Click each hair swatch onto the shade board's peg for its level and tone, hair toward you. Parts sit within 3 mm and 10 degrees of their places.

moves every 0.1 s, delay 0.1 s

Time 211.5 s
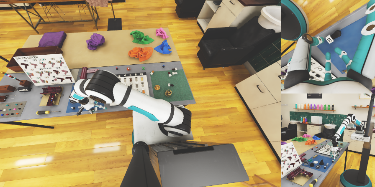C564 R395704316500600500481500598043t500470647i611464630m517523646r483523647l389464630e468573295

R497508500
R494516500500499500500
R494520500
R496519500500499501500
R499515500
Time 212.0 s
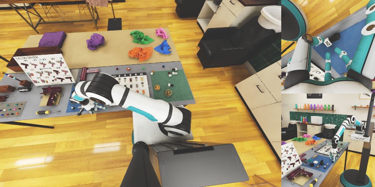C564 R393710317501600500480500598043t500470647i611464630m517523646r483523647l389464630e466578296

R501510500
R502506500
R501503499
hold
hold
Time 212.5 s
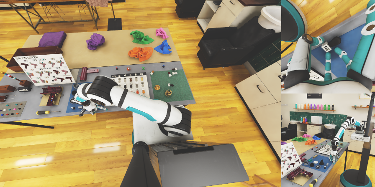C564 R392716317500600500480500598043t500470647i611464630m517523646r483523647l389464630e464582296

hold
Rt500513502m495492501r505492501
Rt500519498m492489497r509488497
Rt500521495m491488496r509487495
Rt500526488m490486493r511485491
Rt500526487m490486491r510484490
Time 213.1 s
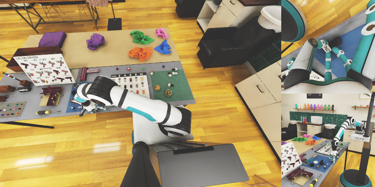C564 R392716317500600500479500598024t500482648i611464630m511516646r488518647l389464630e464582296

Rt500526487m490485490
R501499500t500528485
Rt500527484m491484489r509482489
hold
Rm492482489
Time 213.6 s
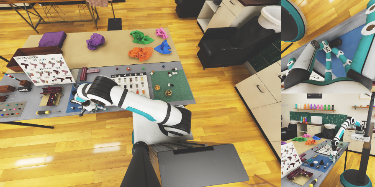C564 R392716317500600500479500598023t500485649i611464630m510518646r488520647l389464630e464582297

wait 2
R501493500
R502485500
R503476503500498500500
R507471508500495500500
R514473522500488500500
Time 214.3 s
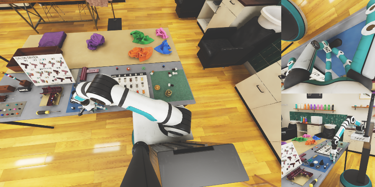C564 R393710317500600500478500598023t500485649i611464630m510518646r488520647l389464630e466578296

R523478536500481500500
R530487548499475500500
R534494554499471500500
R536498557499470500500
R535498557500469500500
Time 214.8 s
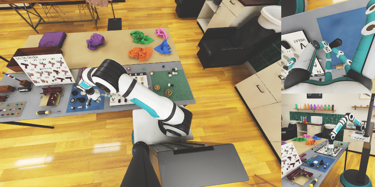C564 R405701338499600498444501583023t500485649i611464630m510518646r488520647l389464630e474570306

R535499557500469500500
R536499557500469499500
R536499557500469499500
R535499556500469500500
R535499556500470499500
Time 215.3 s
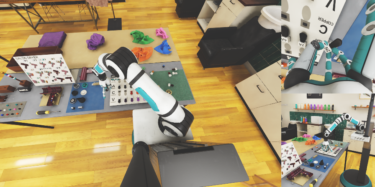C564 R422701366501600497410502544023t500485649i611464630m510518646r488520647l389464630e483571322

R534499555500470499500
R530500547500474499500
R525500537500479499500
R516501524501486500500
R510502514501492500500
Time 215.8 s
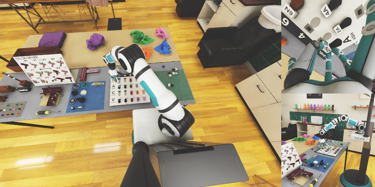C564 R440701396504600497401503489023t500485649i611464630m510518646r488520647l389464630e491578335

R505501506
hold
hold
hold
hold
R501506499500499500500
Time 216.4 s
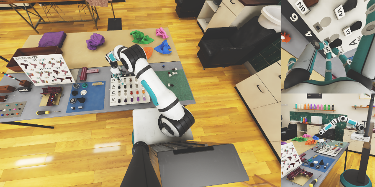C564 R442702400504600498402504482023t500485649i611464630m510518646r488520647l389464630e492580337

R501514499
R501517499
R500513500
R501509499
R501506499
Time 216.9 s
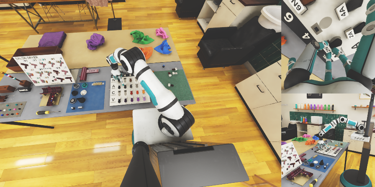C564 R442709400504600497402504481023t500485649i611464630m510518646r488520647l389464630e491585338

R501505499
R501505499
R501506499
R502509499
R502511499
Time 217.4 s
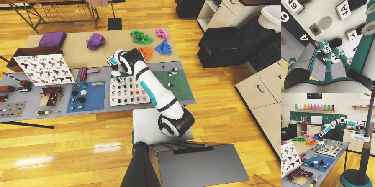C564 R442712400504600498402504481023t500486649i611464630m510518646r488520647l389464630e491587339

R502515499
R502515499
R502513499
R502507499
R502501499
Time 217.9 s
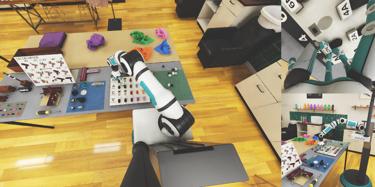C564 R441713401504600498402503482022t500485649i611464630m510518645r489520646l389464630e489589341

R502498499
R502496499
R502496499
R502496499
hold
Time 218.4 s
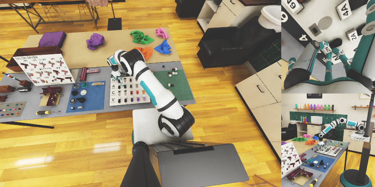C564 R442713400504600497402504481023t500486649i611464630m510518646r489521647l389464630e491587339

hold
Rt500497497m505507499r496506500
Rt500488498r494508500
Rt500488498m506507499r495507499
Rt500488497m506508500r496505500
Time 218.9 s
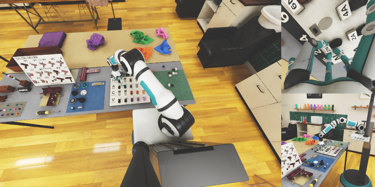C564 R442712400504600498402504481035t500480646i611464630m513523645r485526647l389464630e491587339

Rt500487500m503502501r499499500
Rt500493501m501499501r500496500
Rt500498502m500497502r501495500
Rm500497501
Rr500498500
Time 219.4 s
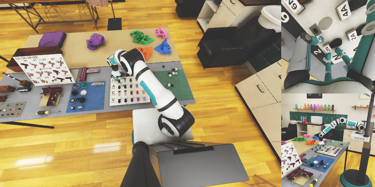C564 R442712400504600498402504481045t500468647i611464630m517525646r483524647l389464630e491587339

Rt500501500
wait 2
R501493499
R502486499
R507479501500501500500
R515476503500503500500
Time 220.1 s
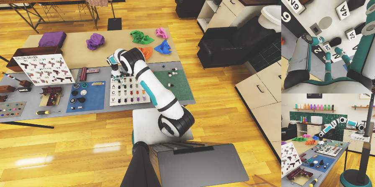C564 R442709400504600498402504481043t500469647i611464630m517524646r483523647l389464630e491585338

R530479507500506500500
R544486510500509501500
R555492514500511501500
R561496515501512501500
R563499515501513500500
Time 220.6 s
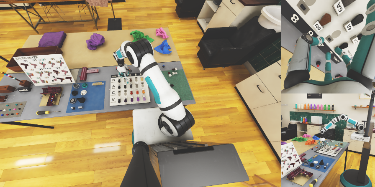C564 R460701405503600497400503494043t500469647i611464630m517524646r483523647l389464630e501573340

R563499515501513500500
R563499516501513500500
R563499516501513500500
R563499515501513500500
R563499515501512501500
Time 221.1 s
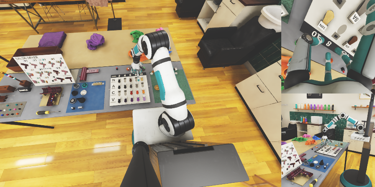C564 R493701414501600498402502519043t500469647i611464630m517524646r483523647l389464630e518568345

R563499516501512501500
R561500515501513500500
R553502512501511499500
R542504510500508500500
R527505506500505500500
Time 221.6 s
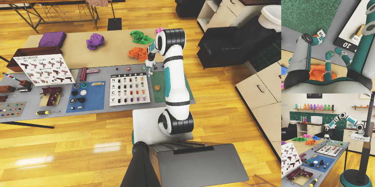C564 R525702423500600500409500540043t500469647i611464630m517524646r483523647l389464630e534568349

R515506503501503499500
R506503501
hold
R501499499500500500500
hold
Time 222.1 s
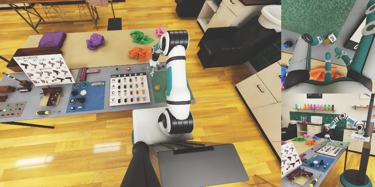C564 R533704425500600500411500545043t500469647i611464630m517524646r483523647l389464630e538571351

hold
hold
hold
R500499499
hold
R500499499
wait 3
R498507496
R495515493
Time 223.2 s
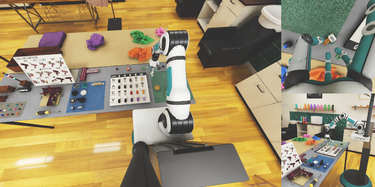C564 R533704425500600500411500545043t500469647i611464630m517524646r483523647l389464630e538571351

R495519493
R497518495
R499515497
R501511499
R501506499
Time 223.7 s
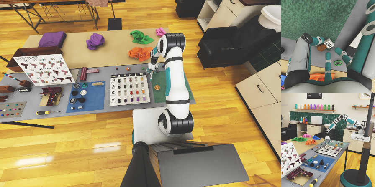C564 R531713422500600500411500545043t500469647i611464630m517524646r483523647l389464630e537575353

R501502499
R501500500
hold
hold
hold
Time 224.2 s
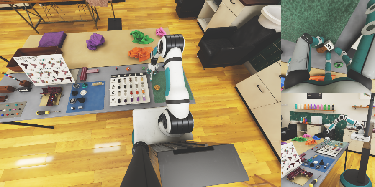C564 R531715422500600500411500545043t500469647i611464630m517524646r483523647l389464630e537577354

Rt500513503m495493501r506493501
Rt500519498m492489497r509488496
Rt500522495m491488496r509487495
Rt500527487m490486492r510486492
Rt500527486m489485491r510486492
Rt500527485m490484490r509485490
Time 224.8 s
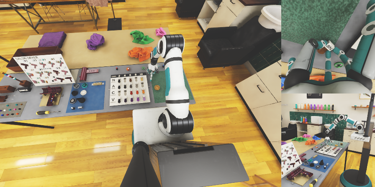C564 R531715422500600500411500545023t500483648i611464630m513519647r489516646l389464630e537577354

Rt500527484
Rm491482490r509483489
hold
hold
R500493499
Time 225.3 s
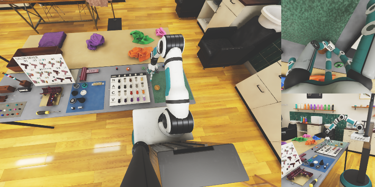C564 R531715422500600500411500545023t500486648i611464630m512521647r490518646l389464630e537577354

R500486499
R497478498500505500500
R493473495500513501500
R486475493500525501500
R479482491500535500500
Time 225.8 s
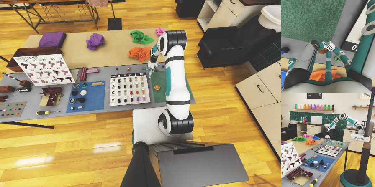C564 R529705421500600501418499557023t500486648i611464630m512521647r490518646l389464630e536571350

R475489489500542500500
R474492489501545500500
R474495489501545500500
R474497489500545500500
R475498489500544500500
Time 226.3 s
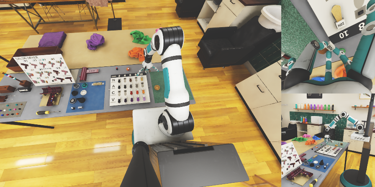C564 R516701417501600502475499597023t500486648i611464630m512521647r490518646l389464630e529565346

R475499489500544500500
R474499489500545500500
R474499489500545500500
R474499489500546500500
R474500488500546500500
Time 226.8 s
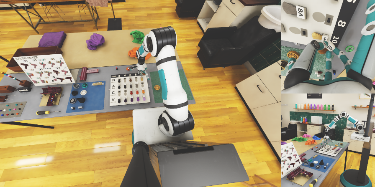C564 R500701410503600500562498578023t500486648i611464630m512521647r490518646l389464630e522564344

R474500488500546500500
R476500490500542500500
R480500492500535500500
R486501494500525500500
R492501496500516500500
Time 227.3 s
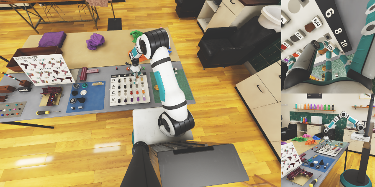C564 R488702405503600498599497515023t500486648i611464630m512521647r490518646l389464630e515565342

R497501497500508500500
R500500498500503500500
hold
hold
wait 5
R501507499500501500500
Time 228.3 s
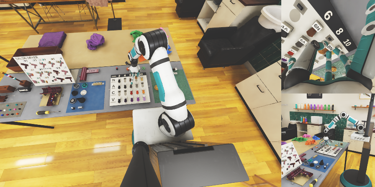C564 R486702405503600498600497504023t500486648i611464630m512521647r490518646l389464630e513566341

R501514499499501499500
R500516499
R500513500
R501509499
R501506499
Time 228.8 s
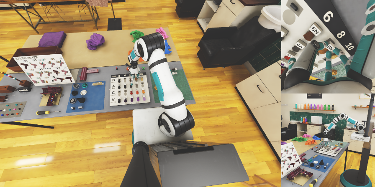C564 R486709405504600497600496503023t500486648i611464630m512521647r490518646l389464630e512570344

R501505499
R501505499
R501506500
R501509499
R501512499
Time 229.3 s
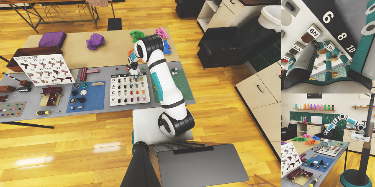C564 R486712405504600497600496503023t500487648i611464630m512522647r490518646l389464630e511573345

R501516499
R501516499
R501514498
R502508498
R502501499
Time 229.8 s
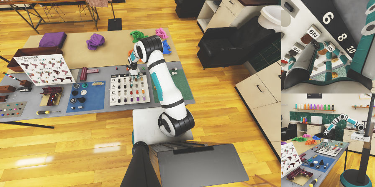C564 R485713406504600497600496503023t500487647i611464630m511522647r490519645l389464630e510574347

R502498499
R502497499
R502496499
hold
R501497499
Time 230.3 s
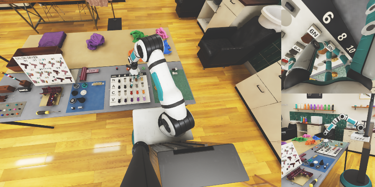C564 R486712405504600497600496503023t500487648i611464630m512522647r490518646l389464630e511573345

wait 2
Rt500497497m502503500r495507499
Rt500488498m503504500
Rt500488498m504505500r495507499
Rt500487497r495508500
Rt500487501m501500500r497502501
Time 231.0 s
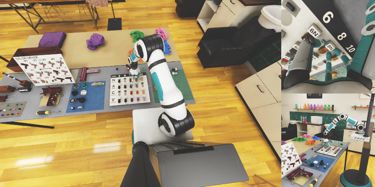C564 R486712405504600497600496503039t500476645i611464630m515526647r486524645l389464630e511572345

Rt500493502m501497500r498499502
Rt500498502m501497499r500497501
Rr500497501
Rm500499499
hold
Rm500499500
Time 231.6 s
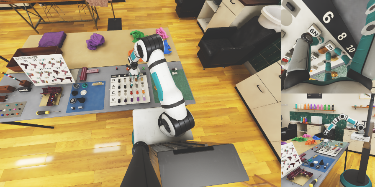C564 R486712405504600497600496503043t500469646i611464630m516524647r483524647l389464630e511572345

hold
R501498499
R501493499
R502486499
R508479500500498500500
R517476502500494500500
R532480504500487500500
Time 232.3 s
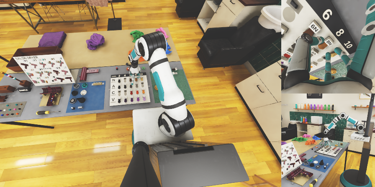C564 R488706405504600497600496505043t500469646i611464630m516523647r483523647l389464630e513569343

R547487506500481501500
R558494509500476501500
R564497510501473501500
R567499510501472500500
R567499510500472500500
